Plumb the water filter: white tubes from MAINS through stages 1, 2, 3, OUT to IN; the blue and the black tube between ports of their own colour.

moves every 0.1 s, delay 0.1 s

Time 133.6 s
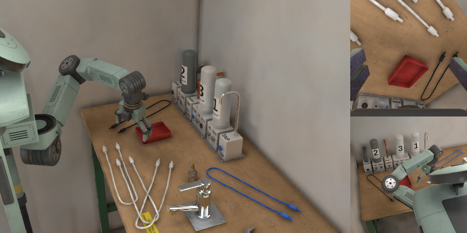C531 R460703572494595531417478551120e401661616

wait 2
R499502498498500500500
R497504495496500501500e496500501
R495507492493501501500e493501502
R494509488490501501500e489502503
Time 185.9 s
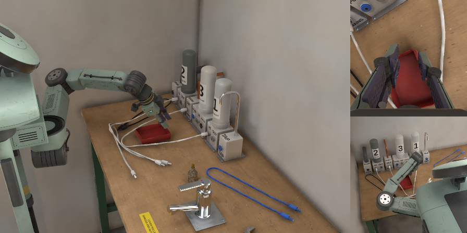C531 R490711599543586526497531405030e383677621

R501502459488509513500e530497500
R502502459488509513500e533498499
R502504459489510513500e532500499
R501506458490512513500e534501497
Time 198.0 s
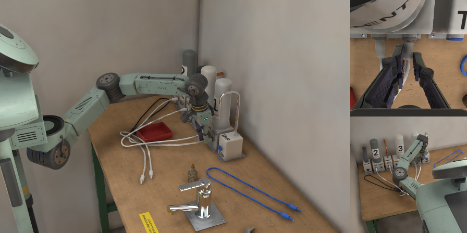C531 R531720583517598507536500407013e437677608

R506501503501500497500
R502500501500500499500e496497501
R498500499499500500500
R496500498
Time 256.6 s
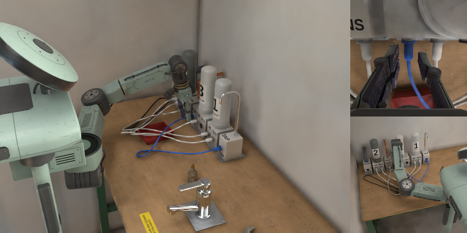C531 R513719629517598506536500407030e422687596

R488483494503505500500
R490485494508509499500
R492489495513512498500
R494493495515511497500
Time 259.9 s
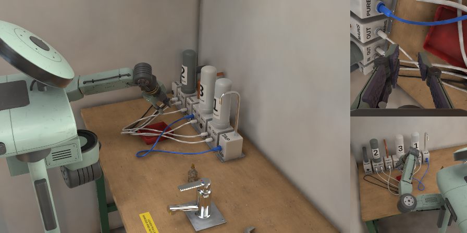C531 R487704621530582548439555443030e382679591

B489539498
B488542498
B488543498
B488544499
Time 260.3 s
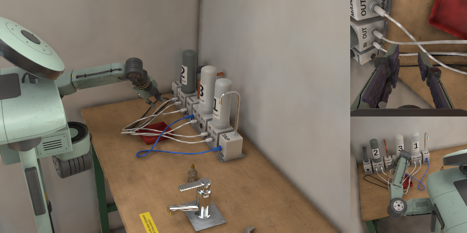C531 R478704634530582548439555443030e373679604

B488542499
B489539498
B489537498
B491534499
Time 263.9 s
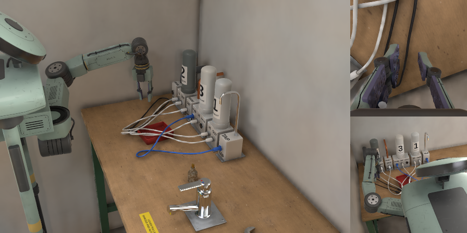C531 R467714662505600502402504520030e379677638

R502506502490510506500e519492499
R501508501493507503500e512497500
R501509501497504501500e504500500
R500506500e501503501
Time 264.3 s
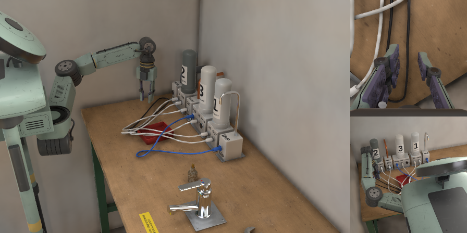C531 R468716663496599487406500533030e388675638

R500502500
hold
hold
R499507499502500500494
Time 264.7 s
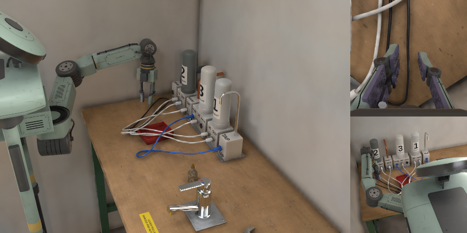C531 R468718663495599487406500534030e388676638

R499515499505500499500
R500521499507500497500
R500523499508500497500e484506500
R500522499506500498500e488505500
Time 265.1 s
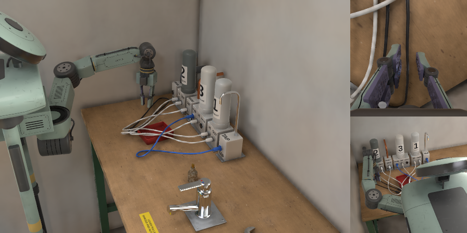C531 R468723662497600493406500534024e385678639

R500517499
R500511500501500499500
R500507500
R500504500
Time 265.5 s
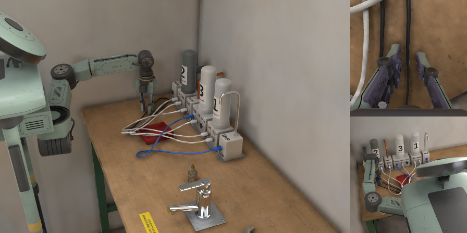C531 R468731662499600499406500534024e381680639

hold
R500501500500500500476
hold
hold
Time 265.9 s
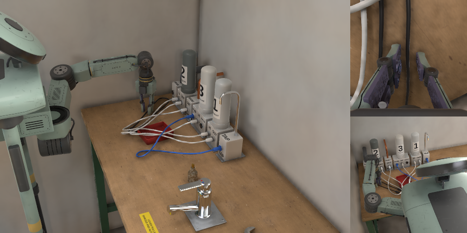C531 R468731662500600499406500534024e381681639

hold
hold
hold
hold
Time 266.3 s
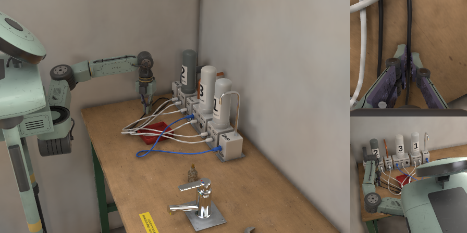C531 R467731662500600499406500534006e381681639

R500500500
hold
hold
hold
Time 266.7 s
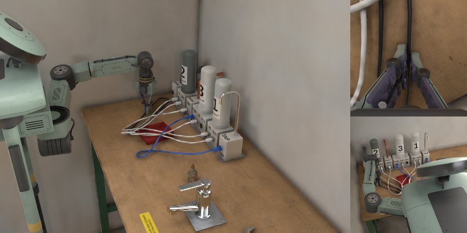C531 R468731662500600499406500534005e381681639

hold
R500494501
R501485502
R501470504502500499500e502483496
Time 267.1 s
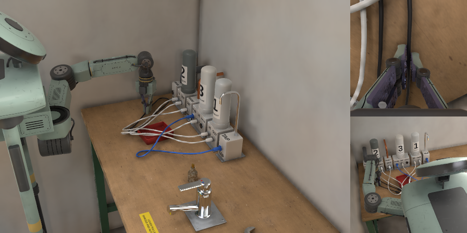C531 R468731662500600499406500534005e381681639

R501460504505500497500
R501453505510500493500
R500454504515500490500e480478490
R499456503517500489500e473478487
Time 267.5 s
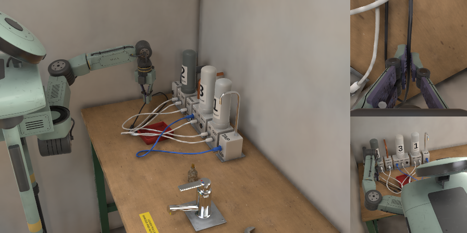C531 R468716664505600506406502534005e380673637

R499458502518500488500e474484488
R499459503518500488500e476498493
R499460503518500488500e480503496
R498454504516499489500e483496493
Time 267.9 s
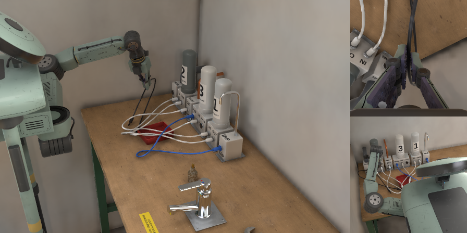C531 R468698665521593531407509536005e370667633

R497446505513497490500e491494495
R494441506507493492500e503491497
R491442506500488493500e510487497
R488454504496484492500e511491499
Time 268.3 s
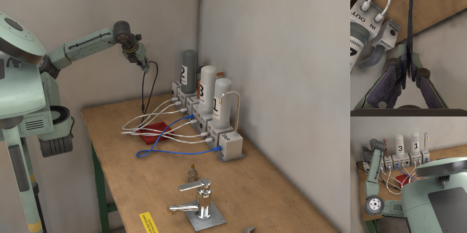C531 R466673667531582548407517531005e367664630

R485469502495482491500e505498501
R481486500495481491500e493498497
R478498497494481491500e483497493
R477510495494481492500e478501493
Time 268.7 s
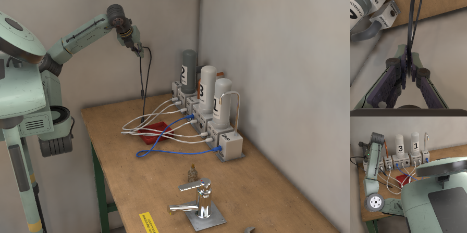C531 R460662668530582550405529509005e367663630

R476515494494481492500e477507495
R475519494494481491500e476511495
R475519493494481491500
R475519493494481492500
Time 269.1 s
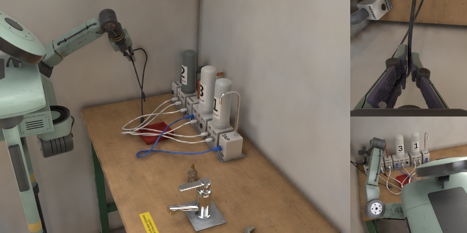C531 R450668666526582551411541481005e358665628

R475519494495481492500
R474520494495480492500
R475519494495480491500e476509489
R475518493495480491500e472499481
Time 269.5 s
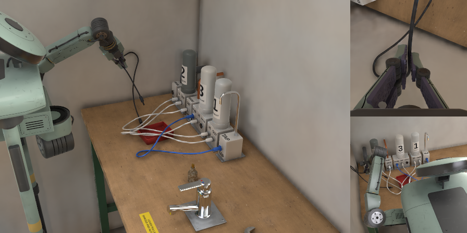C531 R440676663522583552425549455005e348671625

R475518493495481491500e472497479
R474519493496481492500e474503482
R475520494496480491500e478509486
R475520494496480491500
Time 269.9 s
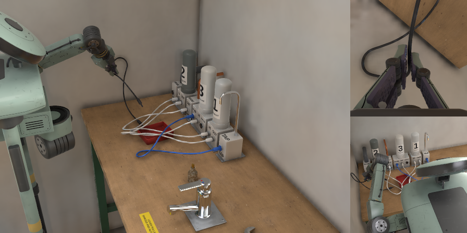C531 R429683660519583552447554434005e337672618

R475519493496480491500
R476520494495481492500e487524496
R478521495494481493500e492527501
R481522497489482495500
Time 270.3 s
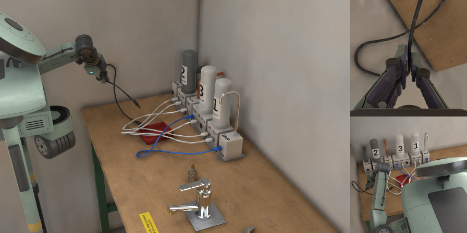C531 R419691658515584553475555420005e329679614

R485520497485485496500
R487520499482487497500
R489520500482488498500
R491522500482488498500e501501501
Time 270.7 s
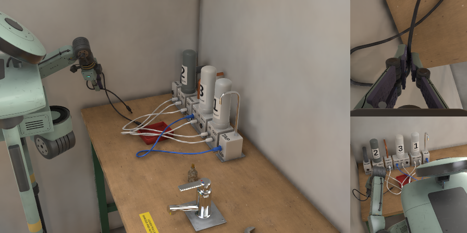C531 R412700657510592539498539408005e328686614

R491527500482488499500e499500499
R491535500481489499500e498505499
R492542500482491499500e498511500
R494545500486495500500e498522502
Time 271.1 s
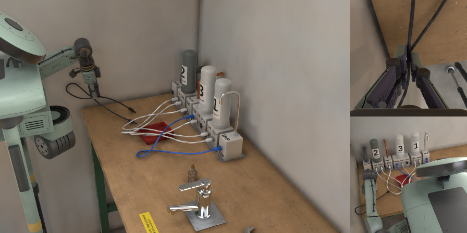C531 R408713657507599511516510402005e328688615

R497542500492498500500e499529503
R499531500
R500520500500500500525
R500508500
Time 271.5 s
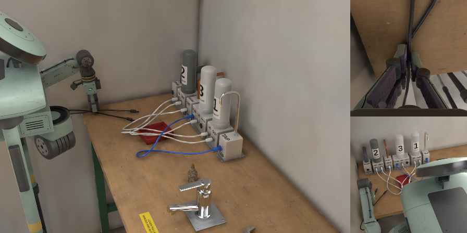C531 R407728657507600501519500402005e328697615

R500503500500500500500
hold
R500501501
hold
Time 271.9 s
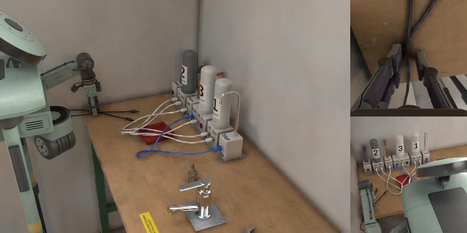C531 R407730657507600501519500402027e327698615

hold
hold
R502493501e500485499
R506485502500502500500e502470499
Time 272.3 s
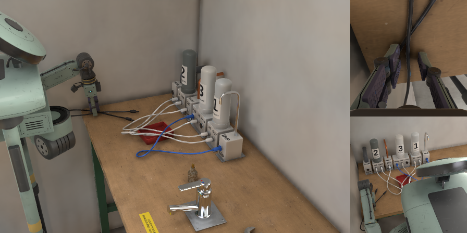C531 R407730657507600502519500402030e327698615

R519479503501507498500e509461503
R534480503501512496500e517471511
R544485505502513495500e525485519
R548491506502512496500e530496524
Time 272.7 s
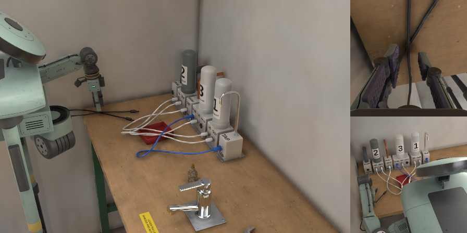C531 R414723658509600502510501401031e331685617

R549495506501511496500e533500525
R549497505499510496500e537500525
R545498505498508497500e536500522
R541498505499507498500e532500518
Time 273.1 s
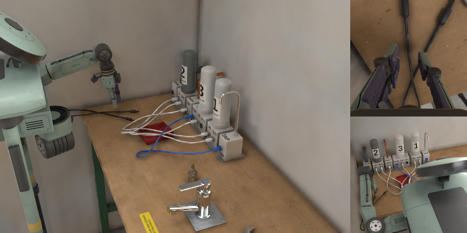C531 R437720660515599499492500400031e349684629

R529498504500504498500e524499512
R518499502e513499506
R508500501
hold
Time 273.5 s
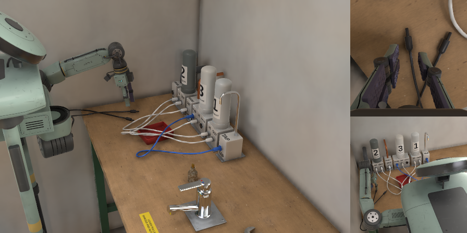C531 R447719661517599498487500401031e355684633

hold
hold
R499506499500497500500
R499513498500494500500
R499518498500491500500
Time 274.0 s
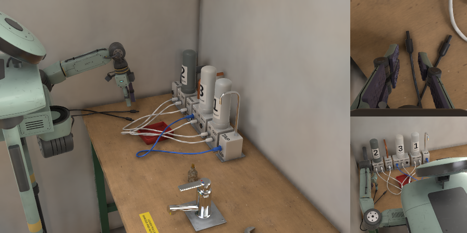C531 R448720661517598498489500401031e355684633

R500519498500490500500
R500518499500492500500
R500515499
R500510500e497502499
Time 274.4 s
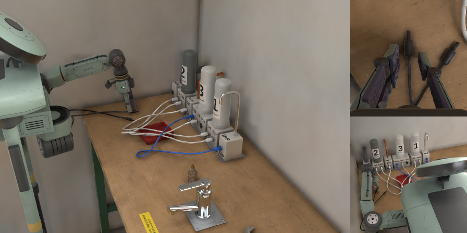C531 R448728661517599500502500400031e353688633

R500506500
hold
hold
R500502500499500500469
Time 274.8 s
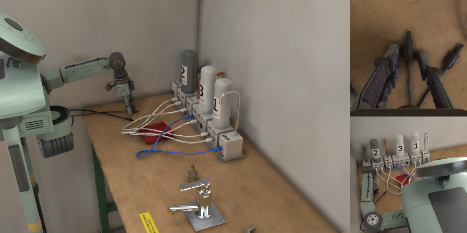C531 R448730661517598501502500400031e353688632

hold
hold
R500502499500500500500
hold
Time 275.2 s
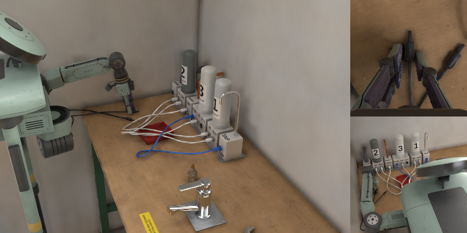C531 R448730661517599500502500400016e353688632

hold
hold
hold
hold
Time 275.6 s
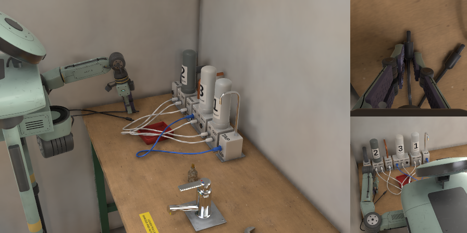C531 R448730661517598501502501400013e353688632

hold
hold
hold
R499492497
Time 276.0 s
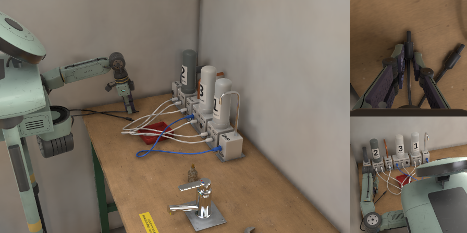C531 R448730661517598501502501400013e353688632

R498482492500500500500
R495471481503499499500
R492466469507498499500e484479487
R491467462512497497500e478477482
